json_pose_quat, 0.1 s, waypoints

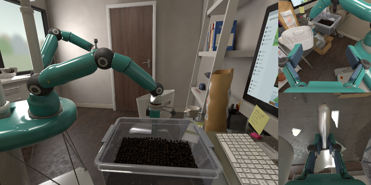R 523 -481 20, -5 -1 -100, -71 -70 4, 17. L 445 38 408, -10 -96 -27, -99 13 -8, 96. Camera 73 -1009 427, 54 80 -26, 83 -56 -2
{"right": {"position": [0.523, -0.481, 0.020], "rotation": [0.012, 0.922, -0.387, -0.021], "gripper": 0.017}, "left": {"position": [0.445, 0.038, 0.408], "rotation": [0.431, 0.508, -0.615, 0.422], "gripper": 0.096}}

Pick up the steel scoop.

{"right": {"position": [0.524, -0.481, 0.049], "rotation": [0.011, 0.924, -0.382, -0.019], "gripper": 0.000}, "left": {"position": [0.444, 0.039, 0.408]}}
